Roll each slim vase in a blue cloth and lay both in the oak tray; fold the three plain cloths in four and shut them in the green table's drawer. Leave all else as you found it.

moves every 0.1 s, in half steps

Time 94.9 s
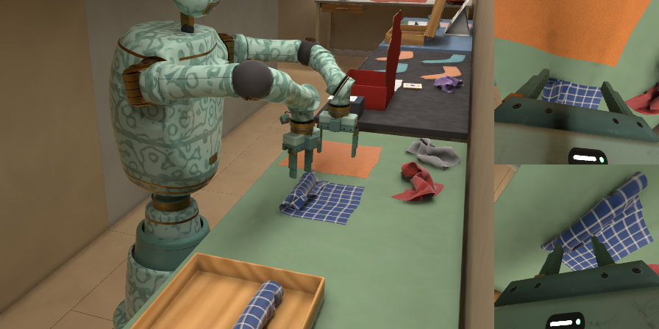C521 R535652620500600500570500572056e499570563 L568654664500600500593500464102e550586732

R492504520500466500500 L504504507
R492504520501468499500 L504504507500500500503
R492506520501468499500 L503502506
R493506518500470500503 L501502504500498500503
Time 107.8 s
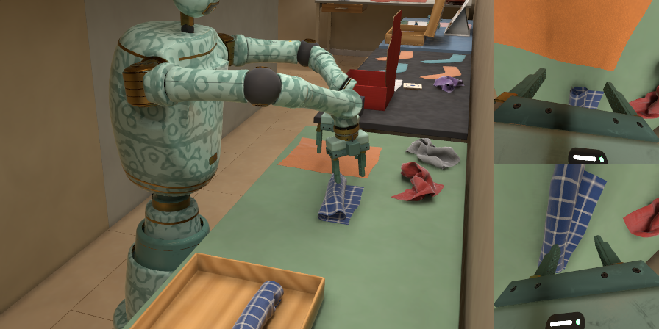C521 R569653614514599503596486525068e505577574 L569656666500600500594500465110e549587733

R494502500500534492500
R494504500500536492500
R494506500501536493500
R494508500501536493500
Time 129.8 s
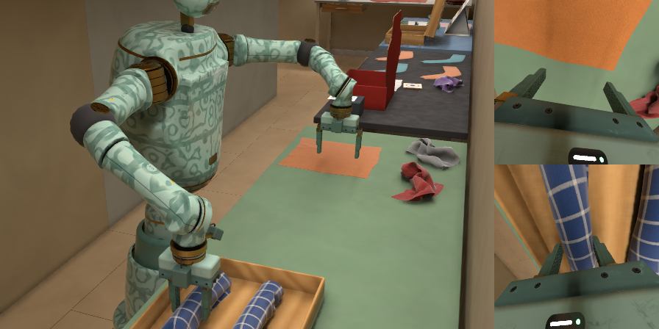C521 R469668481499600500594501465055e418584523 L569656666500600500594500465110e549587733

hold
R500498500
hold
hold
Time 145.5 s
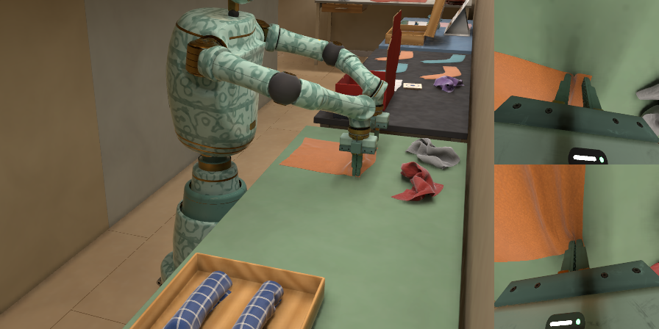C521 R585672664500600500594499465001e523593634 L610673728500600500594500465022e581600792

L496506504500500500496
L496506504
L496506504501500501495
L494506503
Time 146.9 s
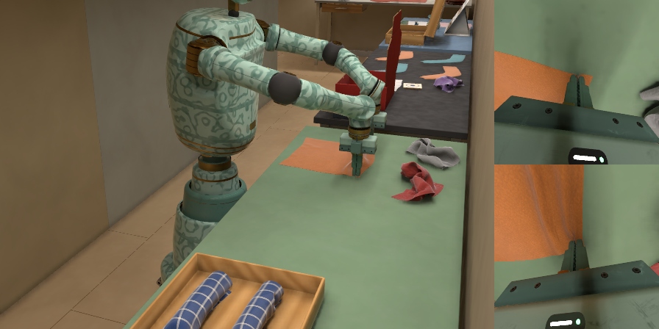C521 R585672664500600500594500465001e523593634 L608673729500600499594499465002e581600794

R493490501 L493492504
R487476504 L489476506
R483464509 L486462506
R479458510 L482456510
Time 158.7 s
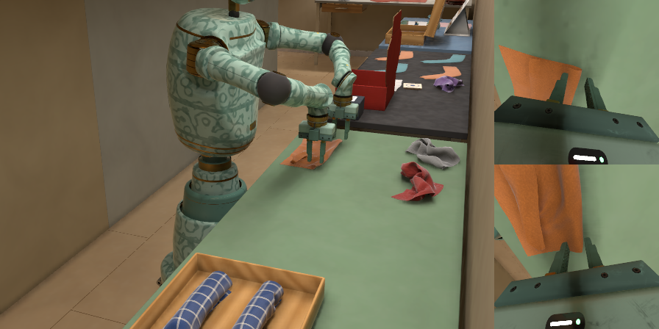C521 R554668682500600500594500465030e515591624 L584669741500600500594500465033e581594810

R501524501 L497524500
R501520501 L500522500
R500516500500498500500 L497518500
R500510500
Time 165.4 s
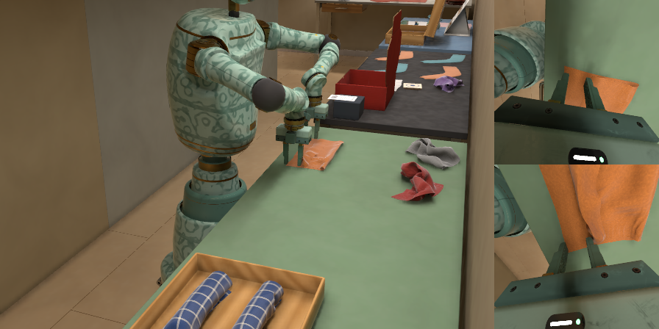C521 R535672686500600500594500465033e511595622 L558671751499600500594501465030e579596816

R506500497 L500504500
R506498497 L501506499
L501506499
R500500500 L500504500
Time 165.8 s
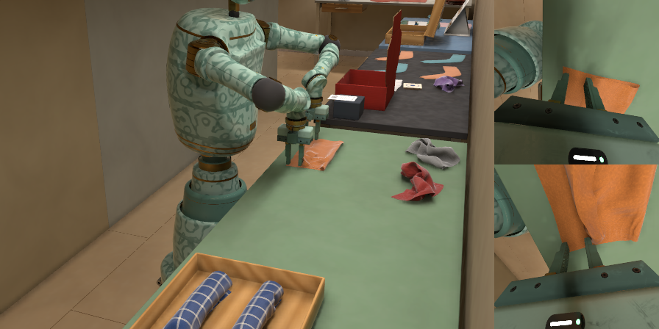C521 R537672686500600500594500465030e511595622 L558672751499600500594501465030e579597816

R500504500 L497504500
R500506500 L497506500
R500506500 L499506501
R500506500500500500497 L499506501
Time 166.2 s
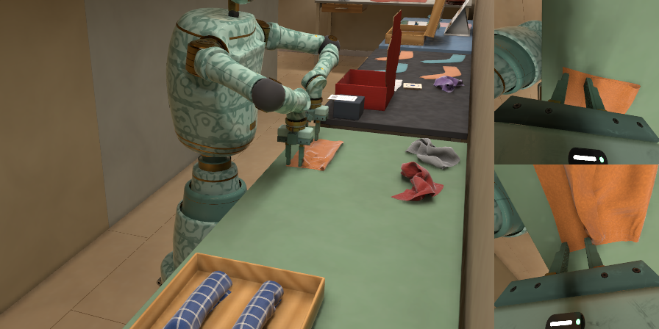C521 R537672686500600500594500465030e511595622 L558673751499600500594501465030e579598816

L499506501500500500500
hold
hold
hold
hold
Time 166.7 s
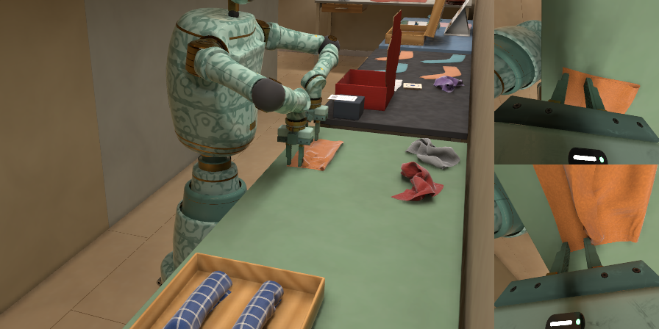C521 R537672686500600500594500465027e511595622 L558673751500600500594500465030e579598816

R500506500500500500497 L500506500500500503496
R501506499500500500492 L501506499500500503490
R501506499 L501506499
R504506499500500500496 L500506500501500501497
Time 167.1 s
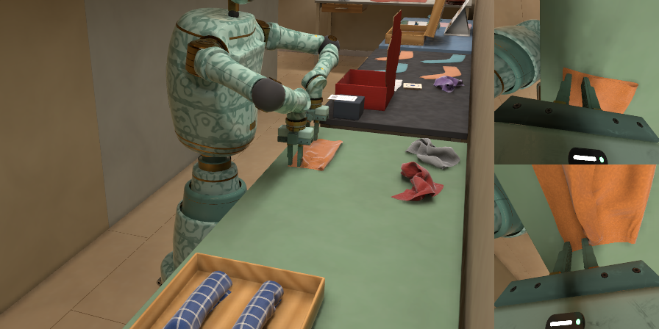C521 R537672686500600500594500465018e511595622 L559673750500600500594500465017e579598816

L501506499
R504506499500500500495 L501506499501500501495
L503506500
R503506497500500500496 L501506501500500503497
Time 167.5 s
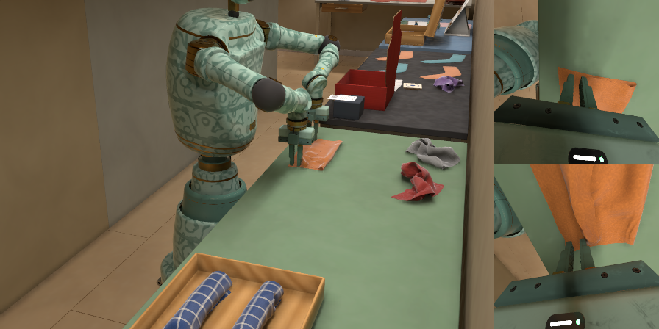C521 R538672686500600500594500465013e512595622 L559673750500600500594500465012e579598816

R503506497 L503506500
R503506497500500500497 L501506499501500501497
R504506499 L503506500
R504506499 L501506499
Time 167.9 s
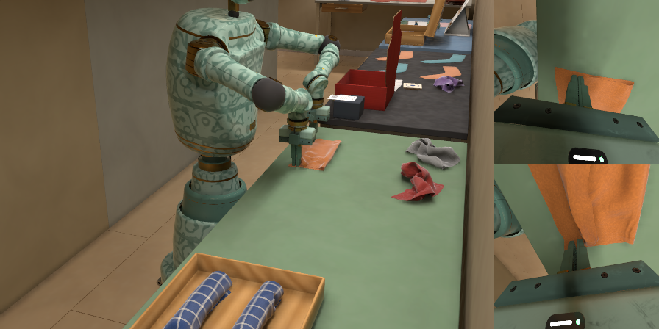C521 R538672686500600500594500465004e512595622 L560673750500600500594500465000e579598816

R503506497500500500495
R503506497 L503506500
hold
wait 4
R501498499 L500500500
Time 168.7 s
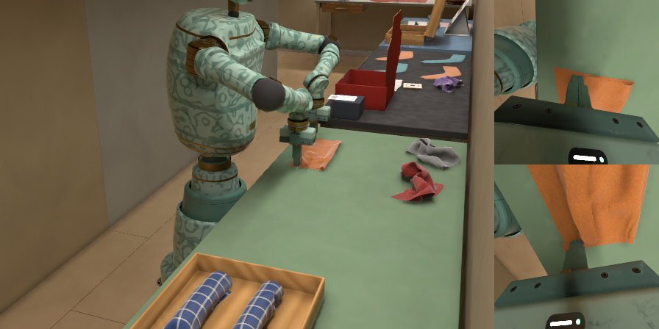C521 R539672685500600500594500465000e512595622 L560673750499600500594501465000e579597816

R501492499 L500494500499500499506
R501490499 L500490500
R497492500501500499510 L499490501499500499507
R496494501500500497508 L496494501500500497500
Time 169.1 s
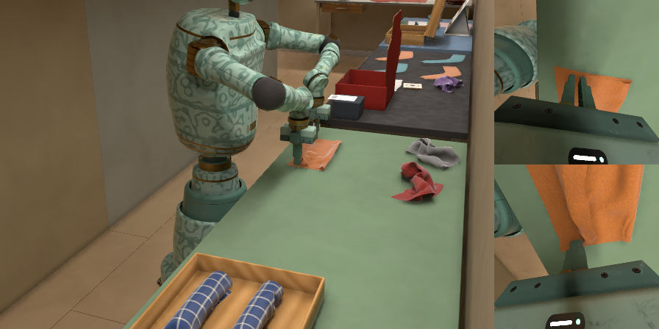C521 R539671685500600500594500465002e511594622 L560671750500600500594500465008e579597816

R494498503499500499510 L492498503499500496507
R493500504497500497500 L487498504
R492500503499500496506 L487500507500500497506
R493498501 L489500506500500497500
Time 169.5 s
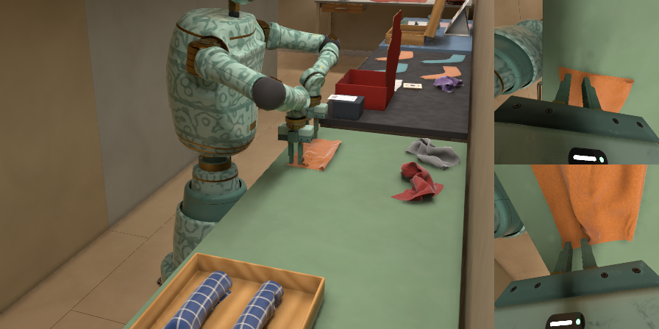C521 R538670686503600499594497465017e511594622 L558671751503600499594497465021e579597816

R494500503500500497500 L492500503499500499500
R497502503 L496502501499500499500
R499506501 L497506500
R499508499 L497508500
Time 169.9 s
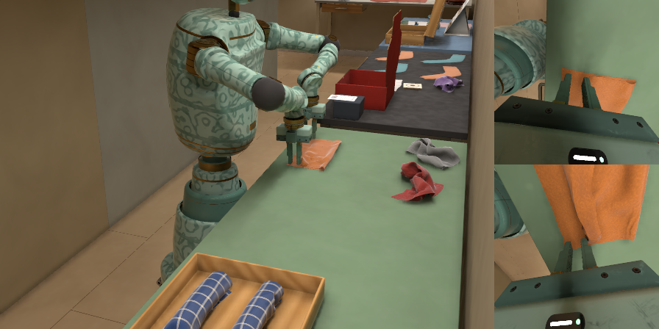C521 R537671686504600499594496465017e511594622 L557672751504600498594496465021e579597817

R499510499 L499510499
R499506501
R499502501 L499502501
hold
hold
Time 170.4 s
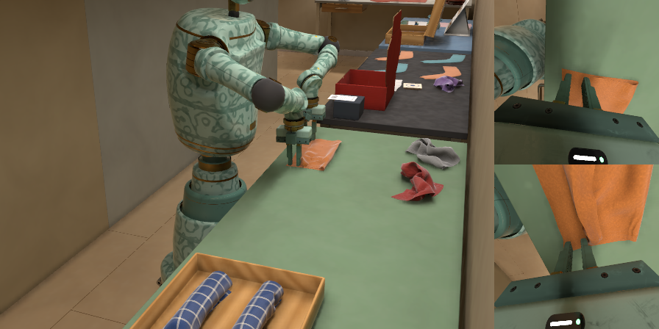C521 R537672686504600499594496465017e511595622 L557673751504600498594496465021e579598816

R503502500500500500506 L503502500500500500507
R506502497500500500511 L507502499500500500513
R507502496 L508502497
R506502497500500500505 L508502497500500500506
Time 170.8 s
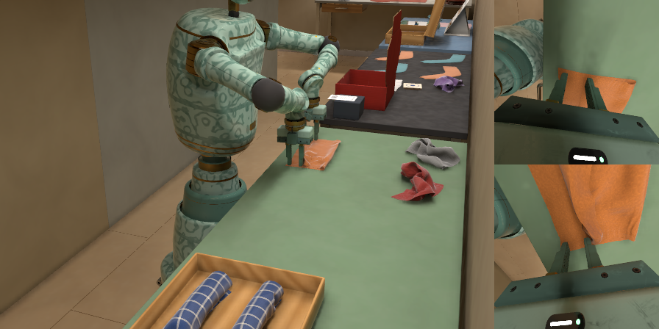C521 R538672686503600499594496465028e511595622 L558673751503600499594496465034e579598816

R507502499 L508502497
R507504499499500499506 L508502497499500499506
R508504497 L508502497
R507504496500500500505 L507504499501500499506
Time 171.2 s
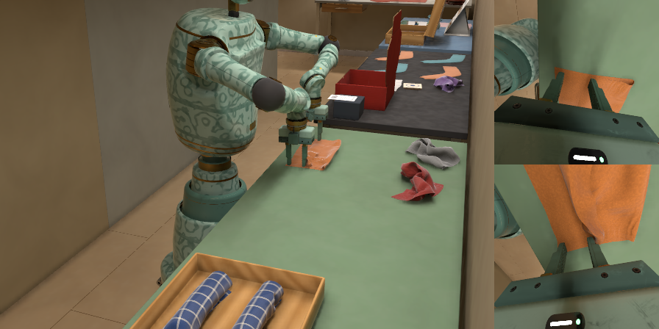C521 R539672685503600499594497465040e511595622 L559673750503600498594496465047e579598817

R508504497 L508504497
R507504496499500499505 L508504497500500500506
R507504496 L508504497499500499500
R507504496500500497505 L507504499499500499505
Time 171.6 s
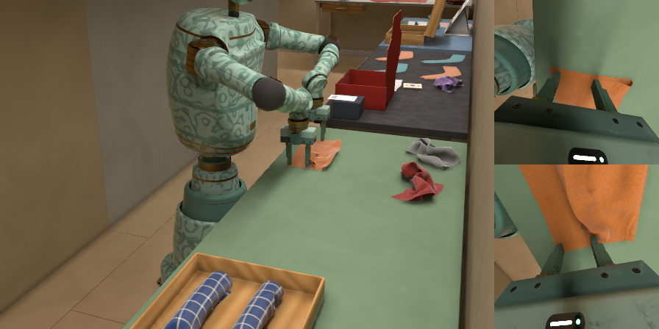C521 R540672685503600499594497465050e512594622 L560673750503600499594497465059e579598816

R508504497 L508504497
R507504496499500499505 L508504497500500497506
R508504497499500499500
L506504500
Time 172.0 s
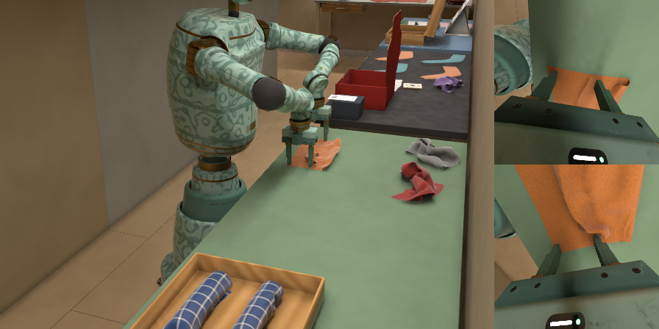C521 R541672684503600499594497465061e512594622 L562673749503600499594497465071e579597816

hold
L504504499
hold
hold
R503498497 L503496500
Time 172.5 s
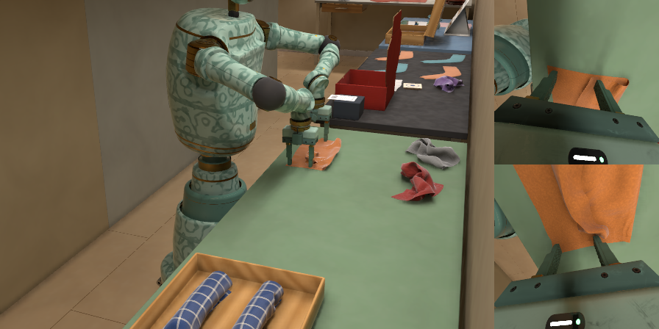C521 R541672684503600499594497465061e512594622 L562673749503600499594497465070e579597816

R503492497 L503490500
R501488499 L501486499
R499488501500500500494 L499486501500500500495
R496492501500500500495 L496490501
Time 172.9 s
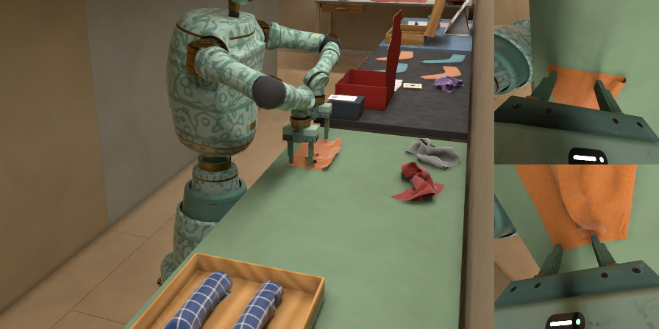C521 R542670684503600499594497465055e512593622 L562670749503600499594496465065e579596816

R492496503501500501495 L493496501500500500491
R486500503 L489500503500500503500
R482500504501500504495 L487500504501500504495
R480500506 L487500504
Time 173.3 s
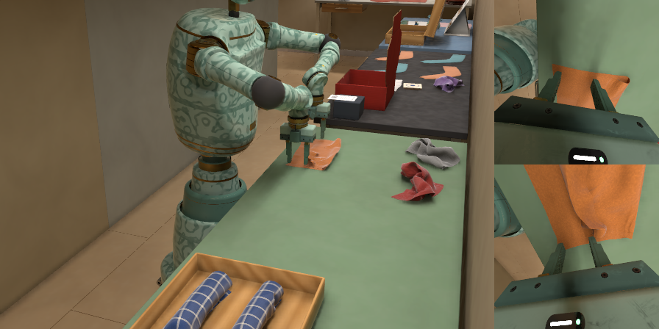C521 R539670685501600500594499465046e511593621 L560670750502600499594498465056e579596816

R484500504500500503497 L486500503503500503500
R489500503
R494502503501500501500 L496502501
R499508501 L499508501
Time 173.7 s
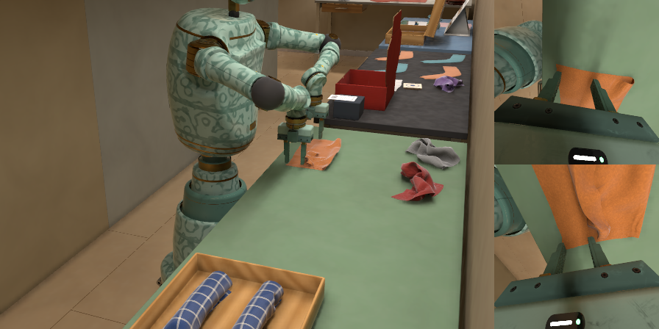C521 R537670685500600500594500465043e511593621 L558670750500600500594500465056e580596815

R500512500 L499514501499500501497
R499512501 L497514500
R499510501 L500512500
hold
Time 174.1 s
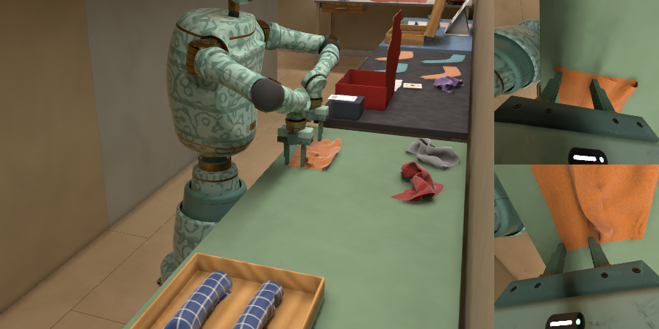C521 R537672685501600500594500465043e511595622 L558673750500600500594500465053e579598816

hold
hold
hold
R501504499500500503496 L500504500501500501496
R501504499500500503490 L501504499501500501491
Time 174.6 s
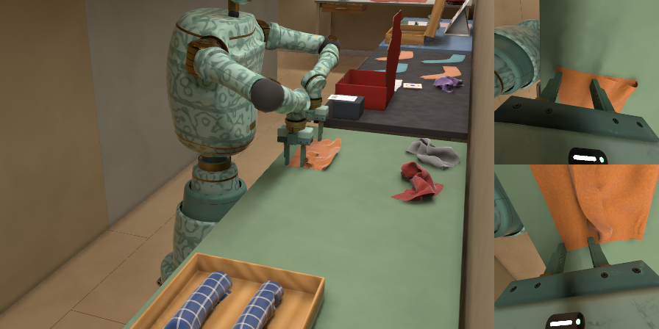C521 R537672685500600500594500465039e511595622 L559673750501600500594499465049e579598816

R501504499500500500496 L504504499
R501504499500500500497 L503504500500500500495
L503504500
R504504499500500503493 L501504499500500503495
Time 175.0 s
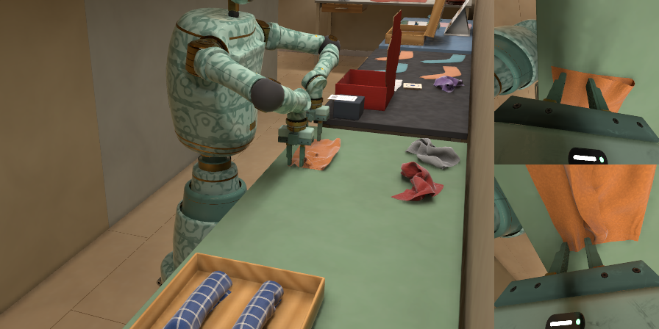C521 R538672685501600500594499465030e511595622 L559673750501600500594499465039e579598815

L503504500
R501504499500500500497 L503504500501500501495
R503504497500500500500 L504504499
R501504499500500503496 L503504500501500501496
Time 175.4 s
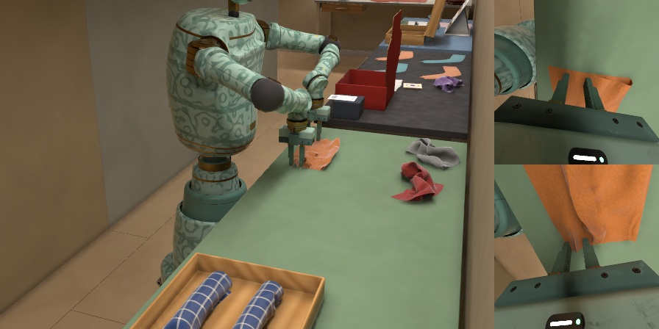C521 R538672685501600500594499465023e511595622 L560673749501600500594499465028e579597815

R503504497 L504504499
R501504499500500500496 L504504499499500501495
hold
R501504499499500501497 L503504500501498501496
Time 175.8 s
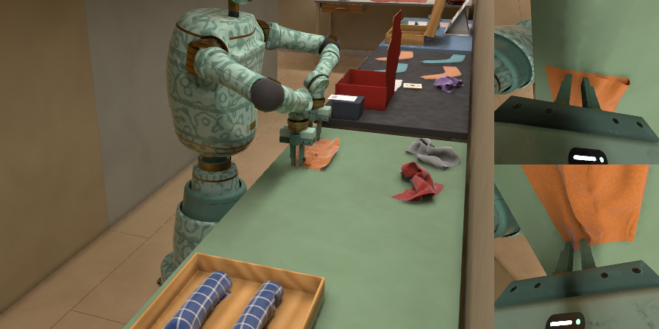C521 R539672685501600500594499465015e511595622 L561673749501600499594499465019e579597815

R504504499 L504504499
R504504499501500501497 L503504500500500500495
R503504497500500500500 L504504499
R501504499500500500497
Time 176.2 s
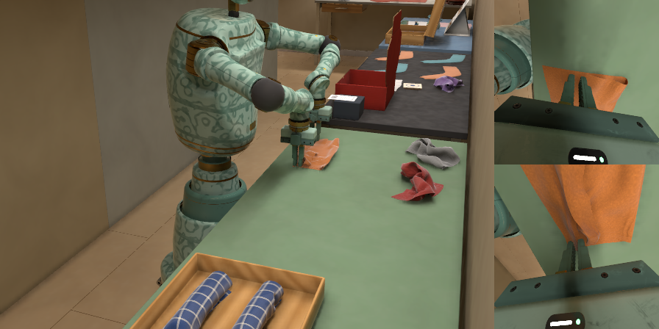C521 R539672684501600500594500465007e511595622 L562673749501600500594499465010e579597815

L504504499
R503504497 L504504499500500503490
L504504499
R504504499 L503504500500500500500
